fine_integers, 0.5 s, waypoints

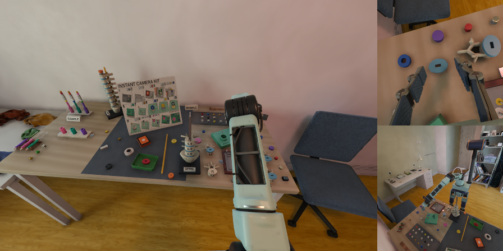R 643 -304 65, -6 -52 -85, -99 10 1, 61. Base. Camera 6 133 703, 77 -2 -63, -2 -100 0
64285,-30386,6512,18008,-19916,4981,6057,0,0,0

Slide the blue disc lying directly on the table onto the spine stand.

64835,-32287,4229,17658,-20171,4902,5556,3,-1,0
